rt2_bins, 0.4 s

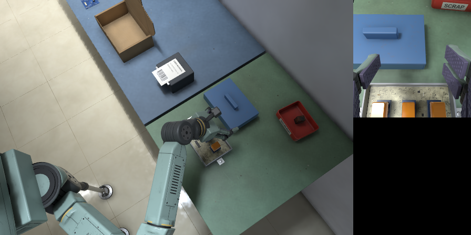R 811 -23 120, 72 8 -69, 11 -99 0, 86. Base. Camera 583 -269 992, 9 36 -93, 90 -43 -8

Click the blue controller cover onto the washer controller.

0 177 175 128 129 127 128 63 128 128 128
